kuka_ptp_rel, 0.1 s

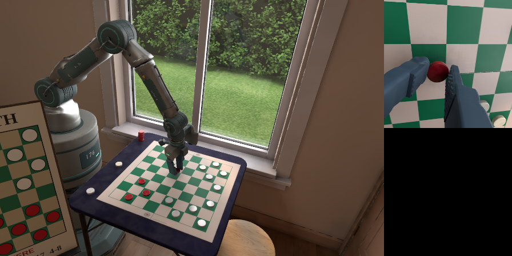R joints 1 45 103 18 30 4, 591 31 744, 5 15 -99, 34 93 16, 28. Torso joints 104. Base. Camera 856 -852 1484, -21 84 -50, 96 28 7

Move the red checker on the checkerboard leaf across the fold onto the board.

PTP_REL {A1 0.07, A2 0.29, A3 0.29, A4 -0.39, A5 -0.48, A6 0.23}
GRIP(18.8)
